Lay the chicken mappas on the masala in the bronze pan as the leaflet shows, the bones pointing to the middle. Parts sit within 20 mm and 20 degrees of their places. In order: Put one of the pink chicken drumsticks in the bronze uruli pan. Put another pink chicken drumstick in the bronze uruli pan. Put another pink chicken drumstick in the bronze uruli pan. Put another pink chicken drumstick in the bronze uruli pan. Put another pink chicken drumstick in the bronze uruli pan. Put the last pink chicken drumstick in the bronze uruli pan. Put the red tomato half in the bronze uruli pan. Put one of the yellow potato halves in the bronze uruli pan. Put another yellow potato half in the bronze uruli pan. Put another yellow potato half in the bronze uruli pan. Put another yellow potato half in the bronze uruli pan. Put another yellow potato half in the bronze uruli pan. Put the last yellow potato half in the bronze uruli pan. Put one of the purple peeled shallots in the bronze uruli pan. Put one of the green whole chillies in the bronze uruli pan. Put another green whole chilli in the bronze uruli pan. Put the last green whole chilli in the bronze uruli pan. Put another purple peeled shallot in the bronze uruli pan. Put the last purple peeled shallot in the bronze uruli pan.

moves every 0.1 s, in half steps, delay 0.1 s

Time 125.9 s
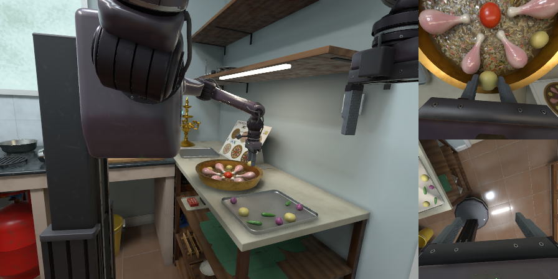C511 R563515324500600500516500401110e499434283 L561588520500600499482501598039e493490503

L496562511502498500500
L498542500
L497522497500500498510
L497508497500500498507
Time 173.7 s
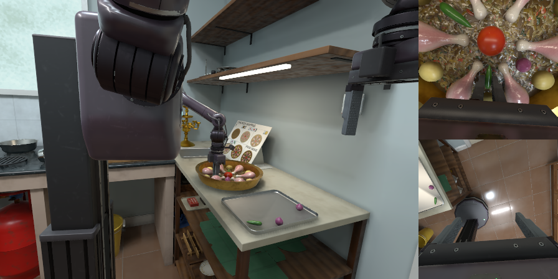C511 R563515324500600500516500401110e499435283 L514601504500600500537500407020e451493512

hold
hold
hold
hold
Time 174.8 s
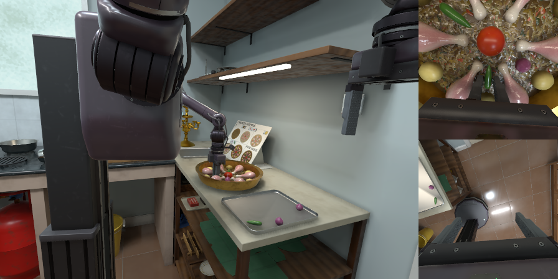C511 R564515324500600500516500401110e499435283 L514600504500600500537500407021e451493512

L498496498
L498478498
L501456494
L504434481500502500500
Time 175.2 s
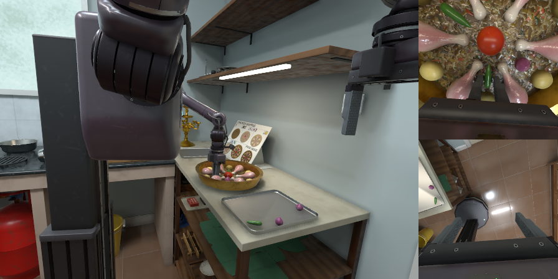C511 R564515324500600500516500401110e499435283 L514599504500600500537500407021e450493512

L508426463500504500500
L518442434500512500500
L527466410500518500507
L530484397500520502500
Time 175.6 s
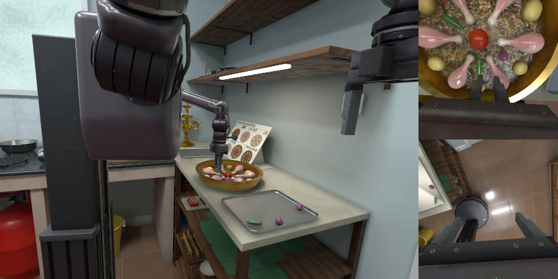C511 R563515324500600500516500401110e500435283 L517585496500600500532500405021e449492512

L531494393500520500500
L531498393500518500500
L529498393500518500500
L529498393498518500500
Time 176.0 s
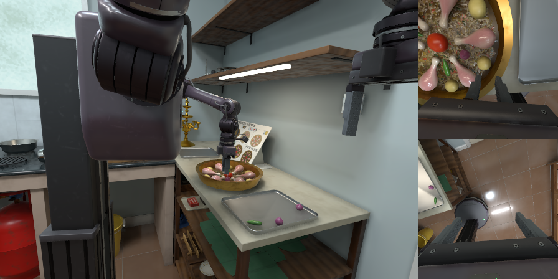C511 R564515324500600500516500401110e500435283 L524583473500600500518500402028e467489512

L530498395498518500500e610486461
L532498394500518498500
L532498394500520498500
L530500395500520500500
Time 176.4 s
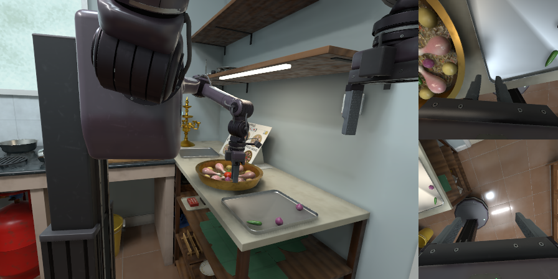C511 R564515324500600500516500401110e500435283 L530583453500600500506500400028e491487504

L532498394500518500500
L530500395498518500500e586500417
L529504399498520498500
L527514410500518498500
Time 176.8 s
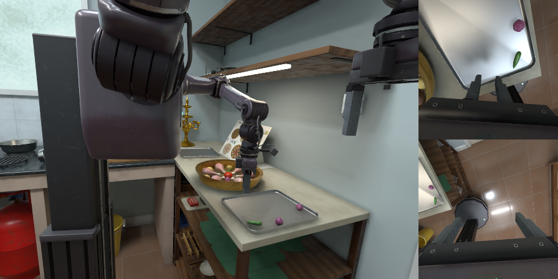C511 R564515324500600500516500401110e499435283 L539583426499600500490500401028e512487489

L520526426500514500500
L513532450500508500500
L508530472500504498500
L502518491
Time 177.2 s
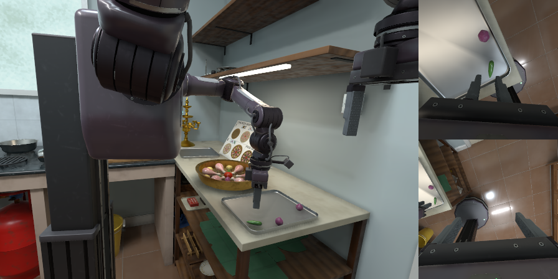C511 R564515324500600500516500401110e499435283 L544589410499600501479500402028e522491474

hold
hold
hold
hold
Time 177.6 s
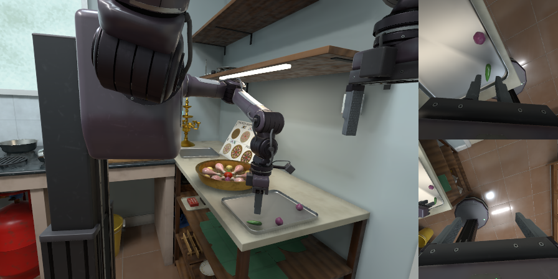C511 R563515324500600500516500401110e499435283 L544591408500600500478500402028e523492472

hold
hold
L497500505
hold
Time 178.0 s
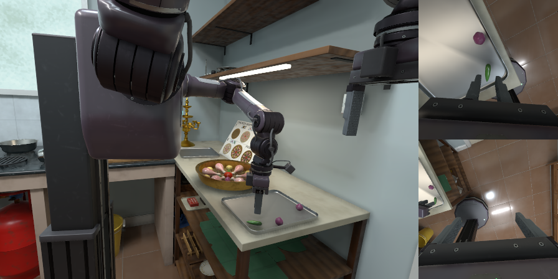C511 R564515324500600500516500401110e499435283 L545591408500600500478500402028e523492472

hold
L498498500
hold
L498510500
L498530500
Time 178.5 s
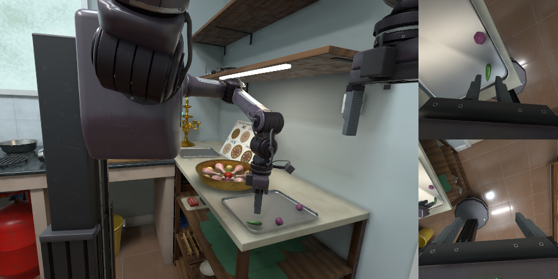C511 R564515324500600500516500401110e499435283 L544591409500600500478500402028e523492472

L498542500500498500500
L498544502
L498538502498500500497
L498528502500500500496
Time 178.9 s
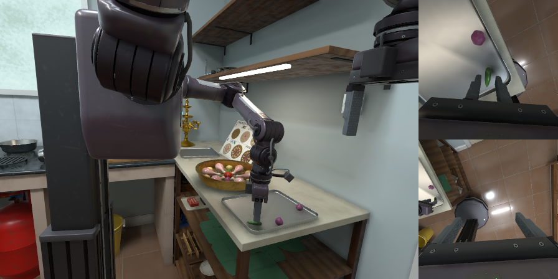C511 R564515324500600500516500401110e499435283 L545599408500600500479500402028e524497471

L498516502
hold
L498500500498500498497
hold
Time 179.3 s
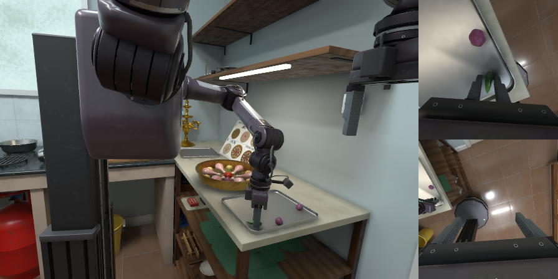C511 R564515324500600500516500401110e499435283 L545604409500600500479500402024e524499470

L496498501500500500497
hold
L498498500500500500497
hold
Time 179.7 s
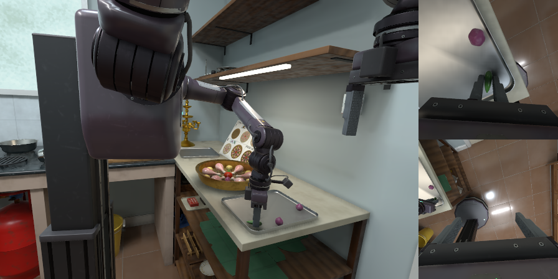C511 R564515324500600500516500401110e499435283 L544603409500600500479500402018e524499470

L498500502500500500497
L498500502
hold
L498498500
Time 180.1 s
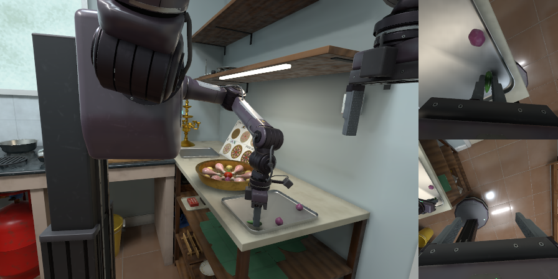C511 R564515324500600500516500401110e499435283 L545603409500600500479500402013e524499470

L498486500
L498470502
L497456503
L498450500e501468504
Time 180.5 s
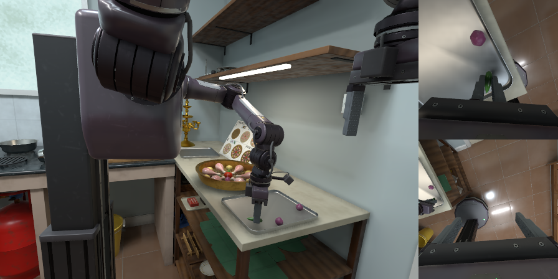C511 R564515324500600500516500401110e499435283 L545599409500600500479500402013e523498471

L498464500
hold
hold
hold
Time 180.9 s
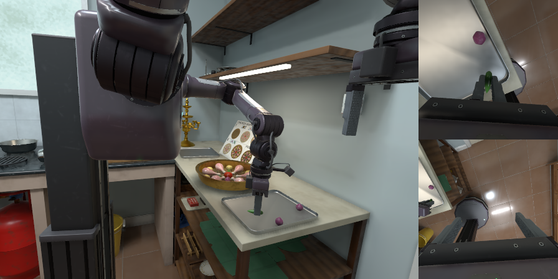C511 R563515324500600500516500401110e499435283 L545593409500600500479500402013e523493472

hold
hold
L498480509
L499460521
L498454546500506500500
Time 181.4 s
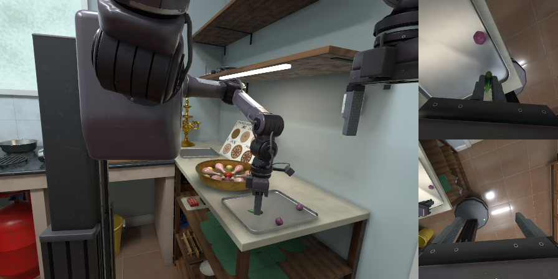C511 R564515324500600500516500401110e499435283 L545592409500600500479500402013e523492473

L499458570500512500500
L500472590500514500500
L499488605500516500500
L498496609500516500500
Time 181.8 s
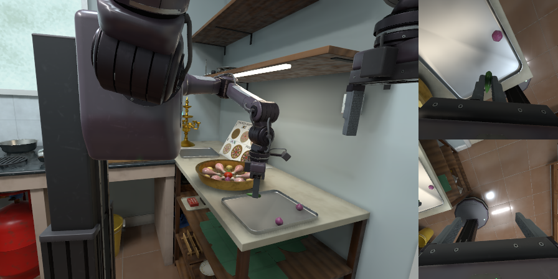C511 R564515324500600500516500401110e499435283 L545584420500600500474500404013e515486484

L498498609500516500500e437488559
L500498609500516500500e438488551
L501500606500514500500
L499500607500514500500
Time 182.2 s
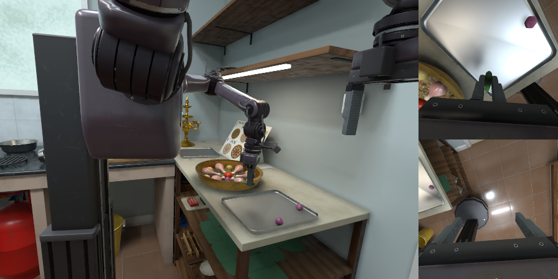C511 R564515324500600500516500401110e499435283 L545583447500600500461500408013e500484498

L500500609502516500500
L500500609502516500500
L499500607500516500500
L501500604500516500500e466498514
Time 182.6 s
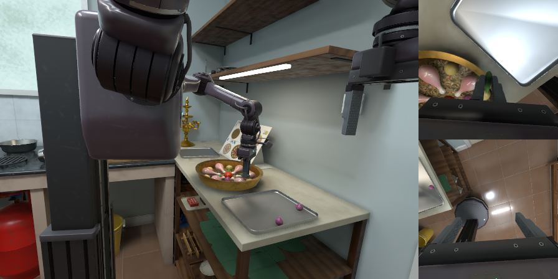C511 R563515324500600500516500401110e499435283 L545583471500600500451500413013e487484506

L501508602502516500500e476500510
L500530592502514500500e491506504
L499554576500512500500e500522502
L498562546500508500500e512532497
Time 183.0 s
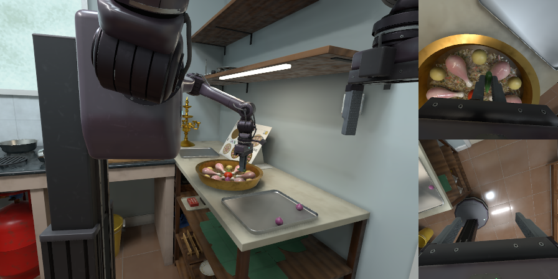C511 R563515324500600500516500401110e499435283 L545587493500600500441500419013e480485509

L498560519
L499542504
L498524498502500498508
hold
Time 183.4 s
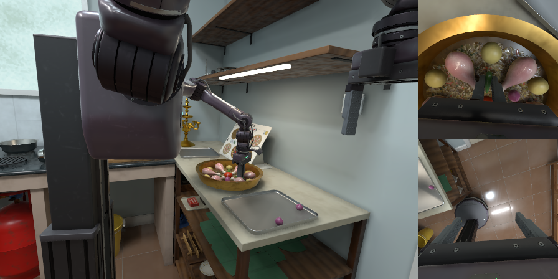C511 R564515324500600500516500401110e499435283 L545599500499600499438499422013e482491508

L497500497
hold
hold
hold
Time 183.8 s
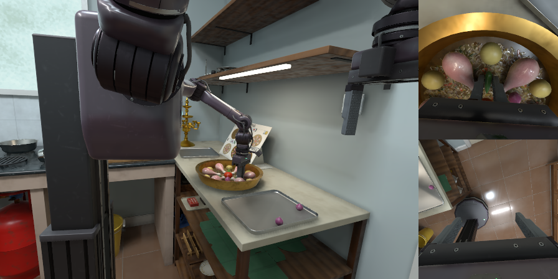C511 R563515324500600500516500401110e499435283 L545601500500600500438500421021e482491508

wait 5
L500498498
hold
hold
hold
L497478497
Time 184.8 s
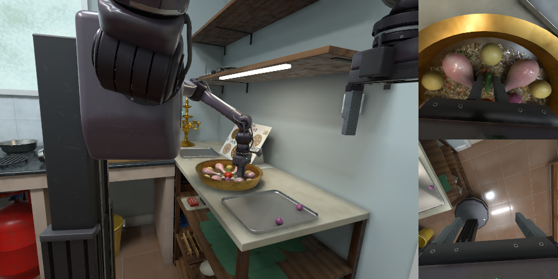C511 R564515324500600500516500401110e499435283 L545601500500600500438500421021e482491508

L499456494
L508438488
L515430476500496500500
L532440452498486498500
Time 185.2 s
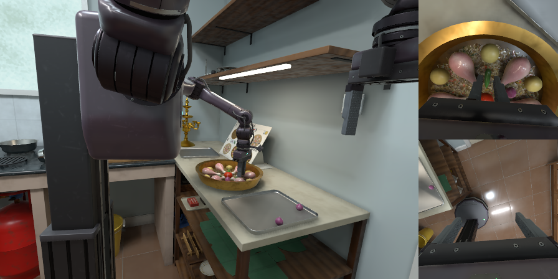C511 R564515324500600500516500401110e499435283 L546594499500600500438500421021e480489509

L548460432497474497521
L558480419497470497500
L559492417497472497500e568496466
L559498417497474495500
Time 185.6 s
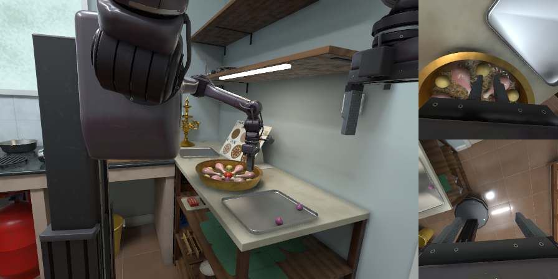C511 R563515324500600500516500401110e499435283 L556583486503600498452500412023e488487506

L558498419499472494500
L558498419499472494500
L560498419499474494500
L560498419499474494500
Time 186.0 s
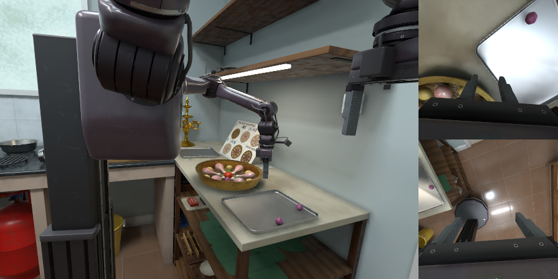C511 R564515324500600500516500401110e499435283 L570583468507600498471500404042e502487498

L560498419499472494500
L558500421498472492500
L557504424500472492500
L550516431501474494500
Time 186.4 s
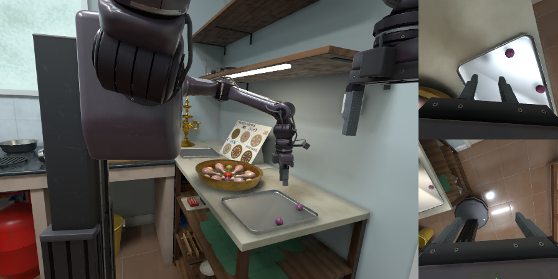C511 R564515324500600500516500401110e499435283 L583583450511599499492500400042e514490486

L541524444499480494500
L526528461499488496500
L514526478
L505516493
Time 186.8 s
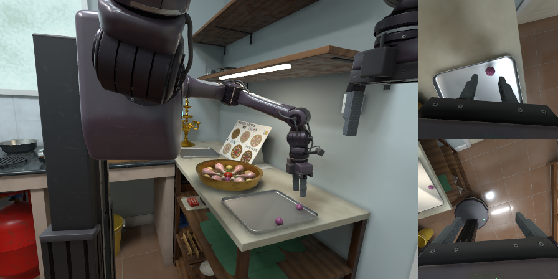C511 R564515324500600500516500401110e499435283 L593588437515599501507500400042e523495473

hold
hold
hold
hold
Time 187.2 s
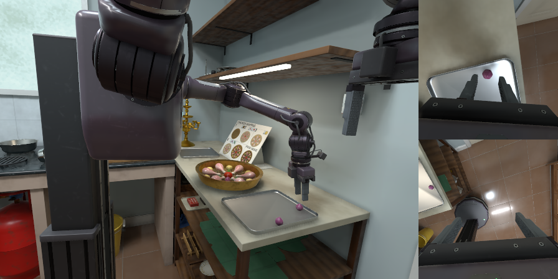C511 R564515324500600500516500401110e499435283 L594591436515599501507500400042e523496471

hold
hold
L497500503
hold
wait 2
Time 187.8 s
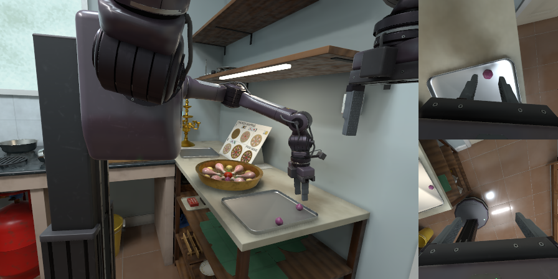C511 R564515324500600500516500401110e499435283 L594591437515599501507500400042e523496471

L496518501
L496538501
L498546500
L500542500500500500497e507518478
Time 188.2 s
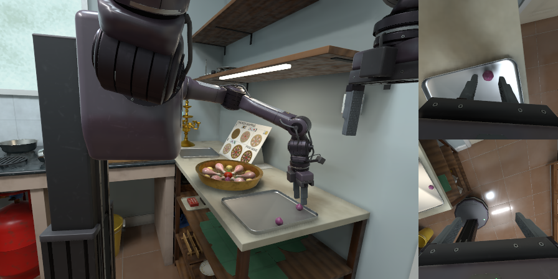C511 R564515324500600500516500401110e499435283 L594596437515599501507500400042e524498471

L498532500500500500496
L496520501
L496510501
hold
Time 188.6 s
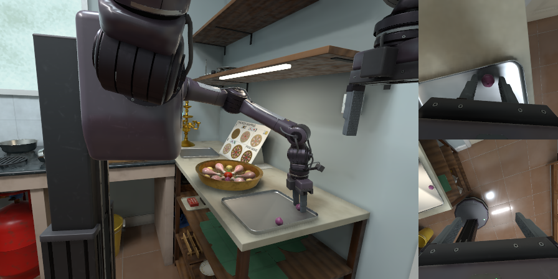C511 R564515324500600500516500401110e499435283 L594603437515599501507500400038e524502468

L498498502500500500497
hold
L496498501500500500497
hold
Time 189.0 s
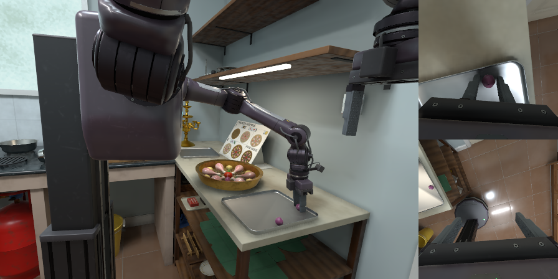C511 R564515324500600500516500401110e499435283 L594603437515599501507500400035e524502468

L498498500500500500497
hold
L496498501500500500497
hold
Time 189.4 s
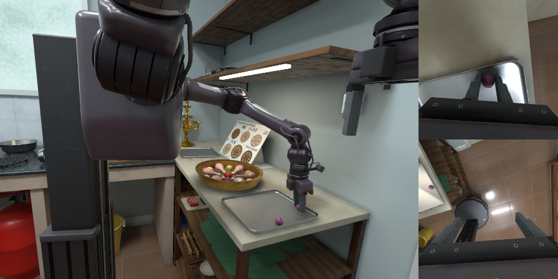C511 R564515324500600500516500401110e499435283 L594603437514599501507500400027e525502468

L498498500500500498497
hold
hold
hold
L497486503
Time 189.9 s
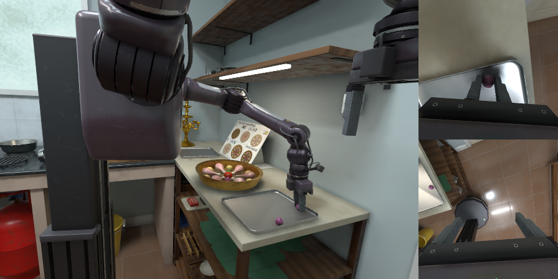C511 R564515324500600500516500401110e499435283 L594603437515599501507500400025e524502468

L496470501
L498454500
L496448501
L496464501
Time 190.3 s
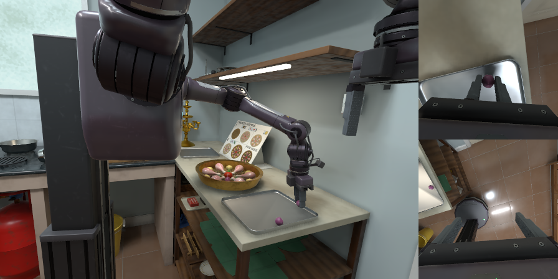C511 R564515324500600500516500401110e499435283 L594597437515599501507500400025e524499470

hold
hold
hold
L492480508
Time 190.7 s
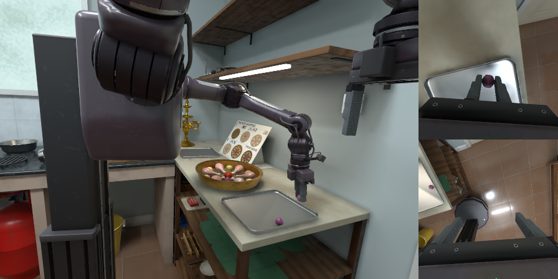C511 R564515324500600500516500401110e499435283 L594593437515599501507500400025e524497471

L483462516500498500500
L469454536500492500500
L451458554500488500500
L440472569500484500500
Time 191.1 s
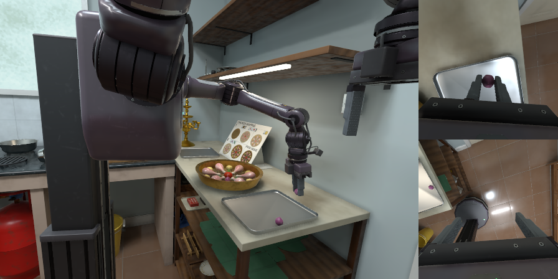C511 R564515324500600500516500401110e499435283 L591587440515599502510500401025e521493477

L431488577500482500500
L426498580498482500500
L426498580498482502500
L428498580500482502500e433496556
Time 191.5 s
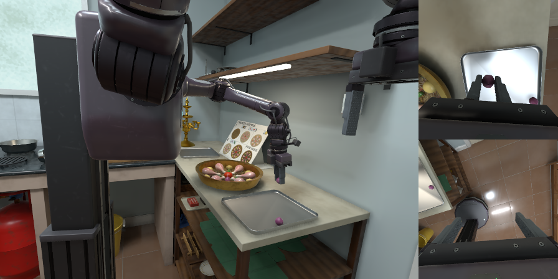C511 R564515324500600500516500401110e499435283 L576583456515599503523500403025e507491493

L430498579500484500500e429494549
L427500578500484500500e424498546
L426500580500482500500e421500540
L428500580500482500500
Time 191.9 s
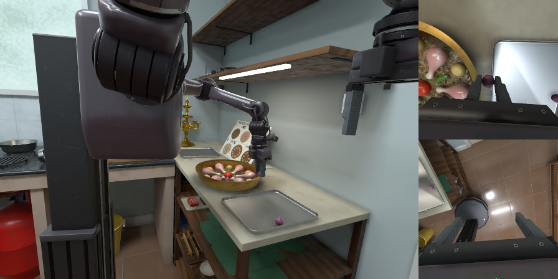C511 R564515324500600500516500401110e499435283 L561583474514599505535499406025e490490505

L427500578500482502500
L427498578500482502500
L428498580500484500500
L430498579502484500500
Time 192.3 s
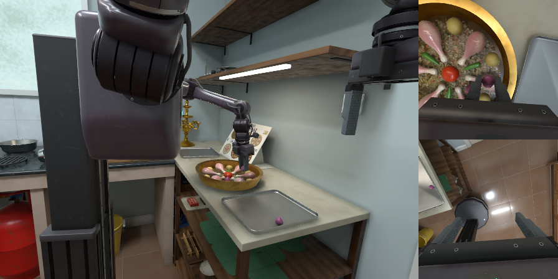C511 R563515324500600500516500401110e499435283 L545583492513599507548500412025e470491511

L427500578502482500500
L427502578500482500500
L429508575500482502500
L437530567500484502500
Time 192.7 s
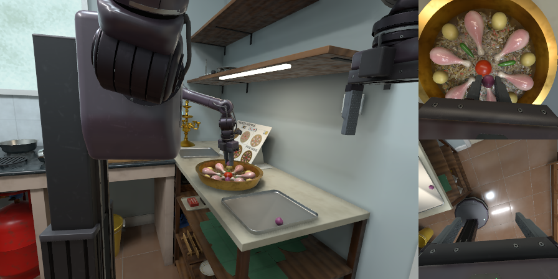C511 R563515324500600500516500401110e499435283 L529584509512599509559499419025e451492512

L449552557500486500500
L467560534
L485556514
L497540503
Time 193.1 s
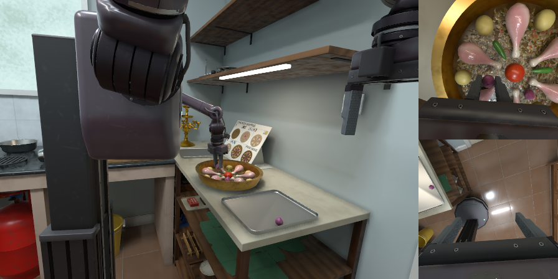C511 R563515324500600500516500401110e500435283 L518594521511599509567500425025e443492512

L500524498502500500509
L497510497
hold
hold
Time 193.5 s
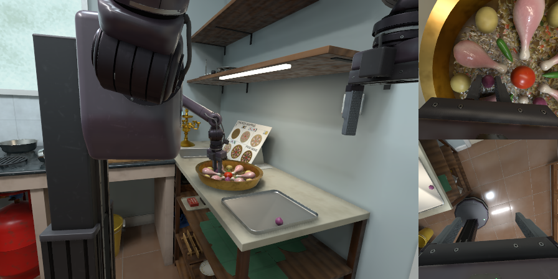C511 R564515324500600500516500401110e500435283 L517600522511599510567500425026e446493512

hold
hold
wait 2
L499496496
hold
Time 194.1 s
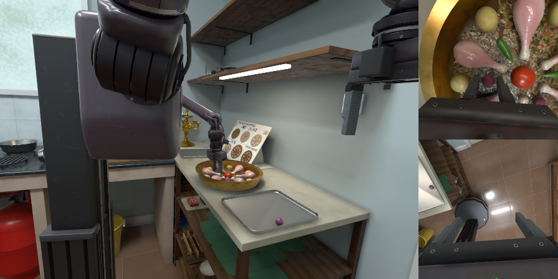C511 R563515324500600500516500401110e500435283 L517600522511599510567500425034e446493512

L499498496
hold
hold
hold
L500476498
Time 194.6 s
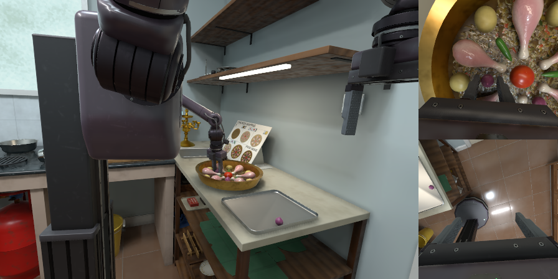C511 R563515324500600500516500401110e500435283 L518600522511599510567500425034e446493512

L499452496
L503430487
L508420474500496500500
L521432446498484500500
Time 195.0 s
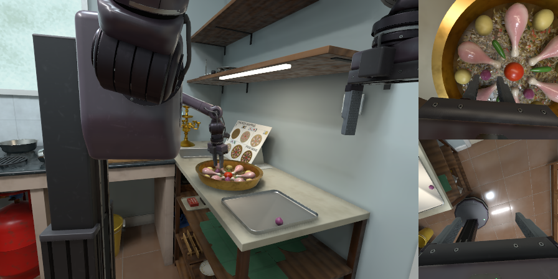C511 R563515324500600500516500401110e500435283 L518589520511599510567500426034e442492511

L531456417497472503508
L540478403497468505500
L543492398497468505500e588496507
Re504498501 L540498397497468503500e594492499
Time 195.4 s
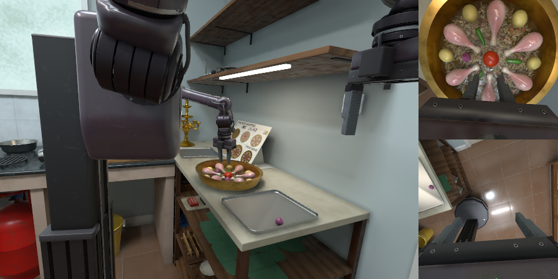C511 R563515324500600500516500401110e500435283 L526581502507599510580500441042e450492512

L538498395496468501500e597492495
L540496397496468501500e603496485
L540498395496468501500e605494474
Re505500503 L540500395496468501500e608482468
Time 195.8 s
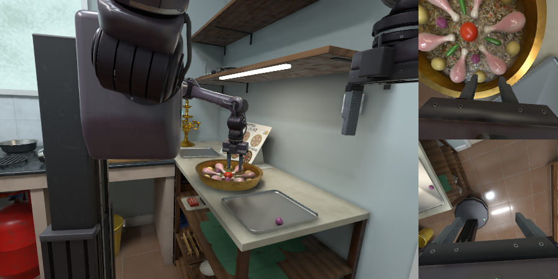C511 R563515324500600500516500401110e500435283 L535580480504600509592500461042e471490511

L540500397494468501500e605470458
L543498398494468501500e600476451
L540498397496468501500e599478439
L540498395496468501500e592488434
